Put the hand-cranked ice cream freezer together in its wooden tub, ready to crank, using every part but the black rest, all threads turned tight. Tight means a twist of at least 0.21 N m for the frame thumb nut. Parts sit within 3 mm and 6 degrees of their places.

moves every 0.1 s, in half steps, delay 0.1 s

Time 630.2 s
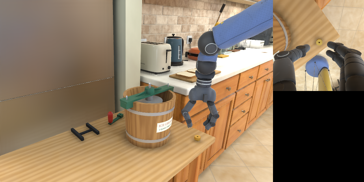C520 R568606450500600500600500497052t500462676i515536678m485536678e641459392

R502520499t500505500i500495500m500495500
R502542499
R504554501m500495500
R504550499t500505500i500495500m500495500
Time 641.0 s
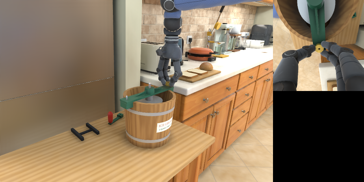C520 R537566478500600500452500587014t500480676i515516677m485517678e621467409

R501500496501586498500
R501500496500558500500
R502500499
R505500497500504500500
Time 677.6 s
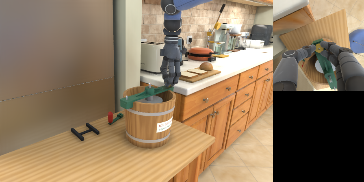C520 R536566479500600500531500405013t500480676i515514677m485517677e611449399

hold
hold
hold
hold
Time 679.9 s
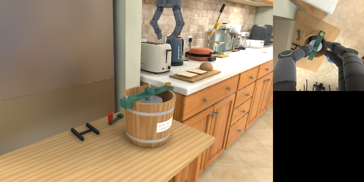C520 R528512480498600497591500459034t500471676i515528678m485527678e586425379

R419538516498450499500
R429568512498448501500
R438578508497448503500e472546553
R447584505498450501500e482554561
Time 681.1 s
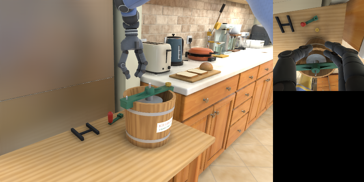C520 R493563487505600493583500556034t500471676i515528678m485527678e559447402

R484602500e494562548
R487600501e494564546
R490598499
R492592498
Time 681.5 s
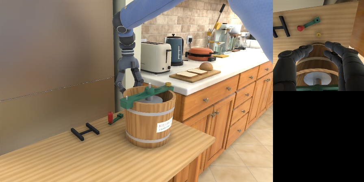C520 R490586488505600493583500556034t500471676i515528678m485527678e558458411

R495584497
R499566498
R501548498
R501524496
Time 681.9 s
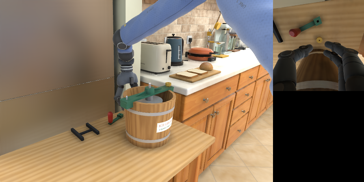C520 R488604488505600493583500556034t500471676i515528678m485527678e557467417

hold
hold
hold
R502518501
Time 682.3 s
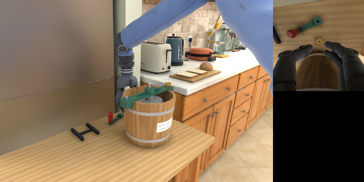C520 R488606488504600493583500556034t500471676i515528678m485527678e557469418

R501540502
R503552503
R504550501e492544523
R503540497
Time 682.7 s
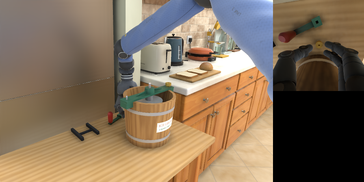C520 R489615489505600493583500556034t500471676i515528678m485527678e556473420

R503528495
R503512495
hold
hold
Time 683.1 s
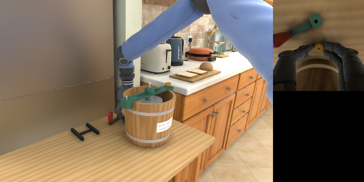C520 R489621488504600493583500556034t500471676i515528678m485527678e556478422

R501496498
Rt500504500i500497500m500497500
Ri500496500m500496500
Rt500505500
Rt500504500i500496500m500496500
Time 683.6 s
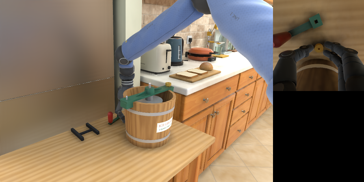C520 R489621488504600493583500556030t500474676i515526678m485525678e556478422

Rt500504500i500496500m500496500
Rt500504500m500496500
Rt500504500i500496500m500496500
Rt500501500i500496500m500496500
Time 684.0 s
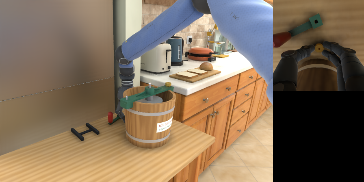C520 R489621488504600493583500556021t500478676i515522678m485521678e556478422

Rt500499500m500501500
Ri500496501
Ri500496501
Rt500501500i500501500m500499500
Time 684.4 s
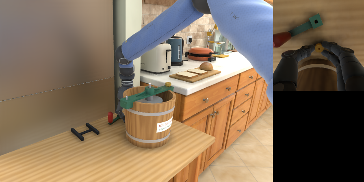C520 R489621488504600493583500556019t500478677i515518678m485521678e556478422

Rt500505498i500499498m500496499
Rt500507498i500498498m500495499
R501492498t500505498
R500472500t500505498i500497499m500495498
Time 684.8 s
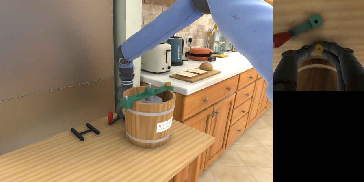C520 R489621488504600493583500556017t500480676i515517677m485520678e556478422

R498448501t500506498i500496499m500494498
R496424501t500507498i500495499m500493498
R495406503500496500500
R498394501500488500500t500508497i500494498m500492497e484458473
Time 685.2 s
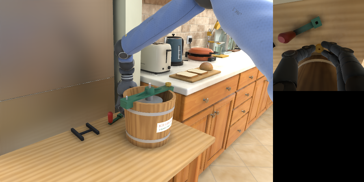C520 R488611489504600493583500556016t500480676i515517677m485520678e556473420

R501390498501482498500t500509496m500491497e481454468
R501390496501478498500t500510496i500493497
R501390498500476500500m500490497
R501390498498476499500
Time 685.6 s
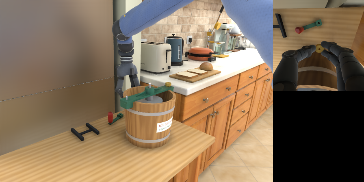C520 R488589489505600494575500566015t500481676i515517677m485520678e556460412

R502392494499478498500
R502404469501478498500
R505420441500478500500e511450457
R510440416500476500500e531452463
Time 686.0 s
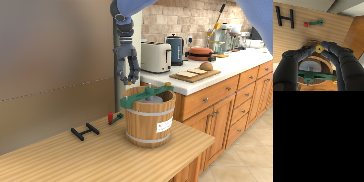C520 R488567487506600495563500578015t500481676i515516677m485520678e553447401

R511460402498476499500e540458465
R512474393498478499500e556476484
R510482391499478498500e571498504
R512488391499478498500e573510515
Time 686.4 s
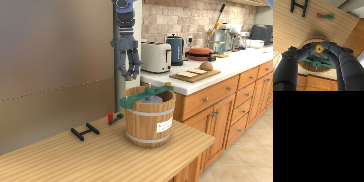C520 R490557467506600497548500588015t500481676i515516677m485520678e565436392

R512492393498478499500e565512513
R509498397498478499500e552508507
R508504405498480499500e544522520
R507512427498486499500e533528525
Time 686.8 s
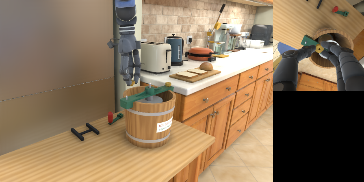C520 R492556445507600498533499594015t500481676i515516677m485520678e581436393

R504520453498490499500e515522521
R502514476
R501504490498498499500t500506498i500496499m500493498
hold
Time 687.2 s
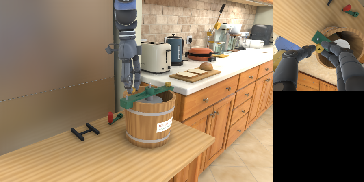C520 R493559434508600499525499597015t500481676i515516677m485520678e587440396

hold
R490500497501490498500
R480504497503480497500
R476506496505478497500
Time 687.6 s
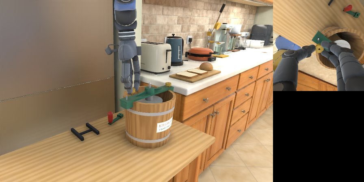C520 R493560434508600499522500598015t500480676i515517677m485520678e585439396

R482504497506480500500
R492500498
hold
R501496498500500500500
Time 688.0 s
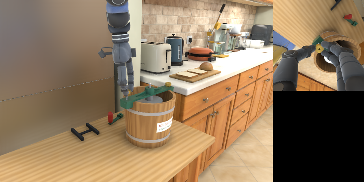C520 R488561434510599503508496600015t500480676i515517677m485520678e580437394

hold
hold
R501500496
R503504497
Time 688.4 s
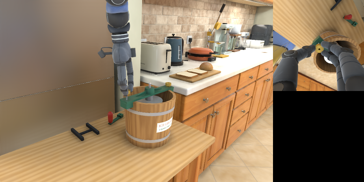C520 R488561434510599503508496600015t500480676i515517677m485520678e579437394

R503508497
R501508498
R501506498
R501506496
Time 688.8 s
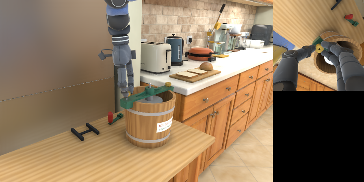C520 R488563434510599503508496600015t500480676i515517677m485520678e579438395

R501506496
R501506498
R501506498
R501504496m500492497
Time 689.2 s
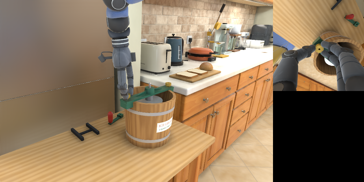C520 R488566434510599503508496600015t500480676i515517677m485520678e579439396

R501496498t500508498i500495499m500491497
Ri500495498
hold
hold
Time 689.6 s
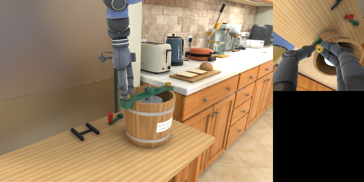C520 R488566434510599503508496600015t500480676i515516677m485519678e579439396

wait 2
R501496496t500504498i500498499m500495498
Rt500500499i500499500m500499500
Rt500498500i500501500m500501500
Rt500497500i500503500m500503500
Rt500496501i500504500m500504500
Rt500496500i500504500m500504500
R502498499498500506500
R504498499497500512500i500503500m500501500
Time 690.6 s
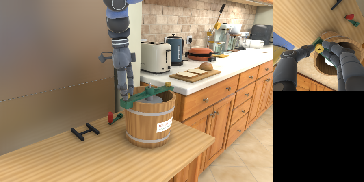C520 R488565434510599503508496600024t500476677i515520678m485524678e579439396

R508500500496500514500i500503500
R506498500497500512500
R502498499498500508500
hold
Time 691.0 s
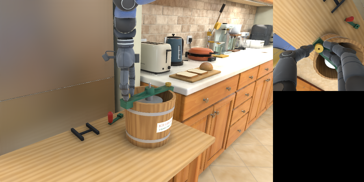C520 R489566434501600501509499600027t500474676i515524678m485525678e589443399

hold
hold
R501496496500502500500t500503501i500497501m500496500
R501496496500506500500t500504501i500496501m500495500
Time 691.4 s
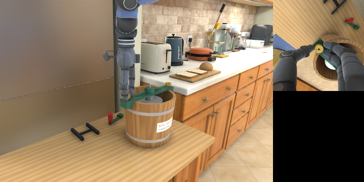C520 R489566434500600500509500600028t500474676i515524678m485525678e590444400

R501498498500514500500t500504500i500496500m500495500
R501498498500526500500t500506500i500494500m500495500
R501498498500554500500t500501500i500494500m500495500
R501496498501582498500m500495500
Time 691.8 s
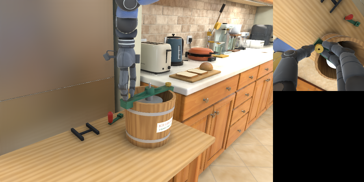C520 R489566434500600500525500597018t500478677i515519678m485519678e591446401

R500498500501596498500t500504498i500498499m500498499
R498498499502598499500t500509497i500496498m500496498
R499498498502598501500t500513496i500494497m500494497
R500498500502598501500m500493497e509538529
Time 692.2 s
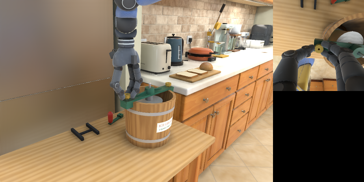C520 R489566434500600500577500564017t500479677i515518678m485518678e592450405

R502496501500598500500i500493497m500492497
R502496501501598498500
R502498501501598498500
R501496498502598499500
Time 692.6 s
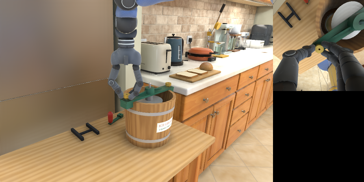C520 R489566435500600500600500496015t500480677i515517678m485518678e593456409

R502496499502598501500
R502498499500598500500
R502496499500598500500
R502498499501594498500
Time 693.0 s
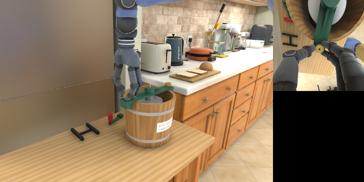C520 R489566435500600500571500429015t500480677i515517678m485518678e595461413

R503498497501590498500
R503498497501592498500e497496497
R503498497500594500500
R501496496502596501500
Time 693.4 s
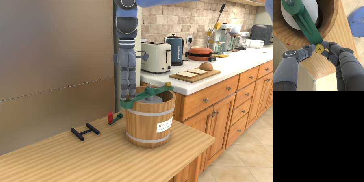C520 R489566435500600500499500400015t500481677i515518678m485519678e596463414

R501498496500592500500e498502501
R501498496501588498500e494486492
R501496496501590498500
R501498496500594500500
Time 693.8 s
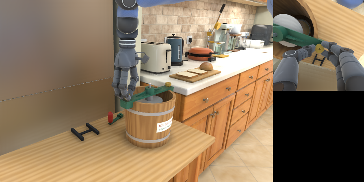C520 R490566435500600500443500418015t500481677i515518678m485518678e595462413

R501498496502594501500e504514509
R501498496502590501500e496488493
R499498496500588500500
R499498496500592500500
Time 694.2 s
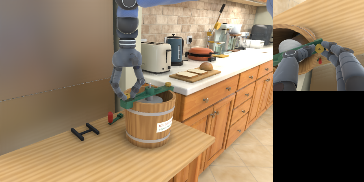C520 R490567435500600500403500474015t500481677i515517678m485518678e596462413

R499498498500596500500
R499498498500594500500e498500501
R499498498502588501500e496484493
R499498498502588501500
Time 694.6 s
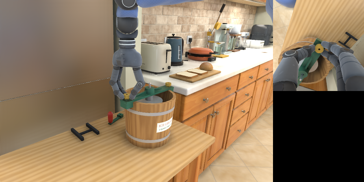C520 R490567434500600499409500542015t500480677i515517678m485518678e596464414

R499498498500592500500
R498498499500588500500
R499498498502554501500
R501498498
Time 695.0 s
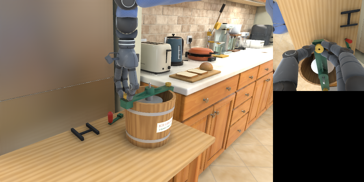C520 R489567434500600499455501589015t500480677i515517677m485518678e596465415

hold
R501498498500500500500
Rt500508497i500496499m500495499
R501498498500498500500t500502500i500499500m500498500e495492495
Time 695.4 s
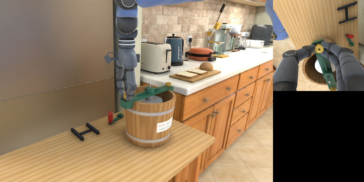C520 R489567434500600500462500593015t500480677i515517677m485518678e596465415

R501496498500494500500t500499500i500501500m500501500e497484489
R501496498500486500500t500498500i500502500m500502500e498490493
R502498499500474500500t500497500i500503500m500504500
R502496499500444500500t500496500i500505500m500505500
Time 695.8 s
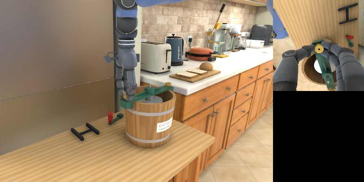C520 R489567434500600500458500591018t500478677i515518678m485519678e595462413

R502496499499418502500t500496499i500505500
R502496499499406502500
R502496499500404500500t500499499
R501496498500402500500i500501500
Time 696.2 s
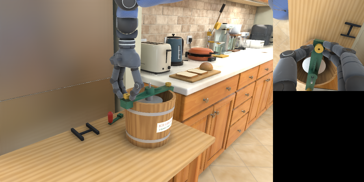C520 R490567434500600500417500556027t500474677i515523678m485524678e595459411

R502496499499402502500
R502496501499402502500
R502496501500402500500e488474482
R501496498500402500500
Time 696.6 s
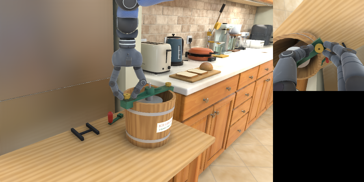C520 R490567435500600500401500485028t500474676i515524678m485524678e594454407

R501496498499402502500
R501498498499400502500
R500498500500400500500
R499496498500402500500e479472478
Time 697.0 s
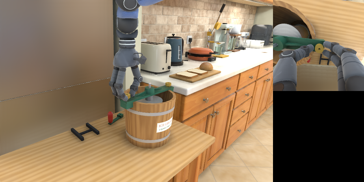C520 R490567435500600500438500422028t500474676i515524678m485524678e592448403

R499496498499402502500
R501496498499402502500
R501496498499402502500
R501496498500402500500e478472475
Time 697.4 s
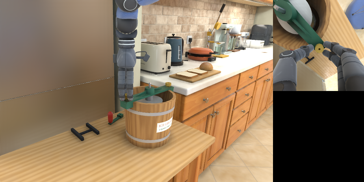C520 R489567435500600500516500401028t500474676i515524678m485524678e587440396

R499496496500402500500
R499496496499402502500
R499496496499402502500
R501496496499400502500
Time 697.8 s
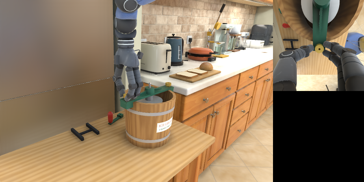C520 R489567435500600500579500438028t500474676i515524678m485524678e582433390

R501496496499398502500e470474471
R501496496499398502500
R502496494499398502500
R502496494499400502500e478486482
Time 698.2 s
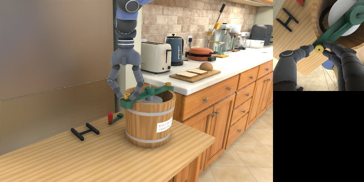C520 R488567435500600500600500501028t500474676i515524678m485524678e578428384

R503496497499404502500e489496495
R503498497499406502500e497504505
R503498497500406500500e500506508
R503496495500406500500e498506508
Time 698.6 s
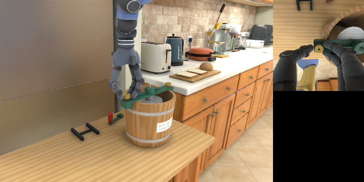C520 R489567434500600500573500568028t500474676i515524678m485524678e576426381

R503496495500406500500e498504506
R503496497499416502500e498504506
R501496496499450502500
R501496498500484500500
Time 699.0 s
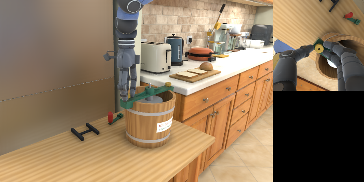C520 R489567434500600500514500599028t500474676i515524678m485524678e576426380

hold
hold
R503498497500502500500t500504500i500495500m500495500e508516519
R503498497500506500500e517522529
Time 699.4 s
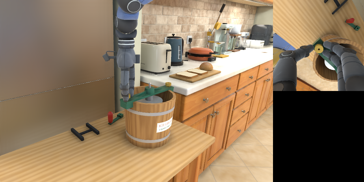C520 R489566434500600500507500600028t500474676i515524678m485524678e575425380

R502498499500514500500t500504500m500495500e521530537
R499496498500526500500t500504500i500495500m500495500e528540549
R499496498500548500500t500499500i500495500m500495500e531546554
R501496498502568499500i500495500m500499500
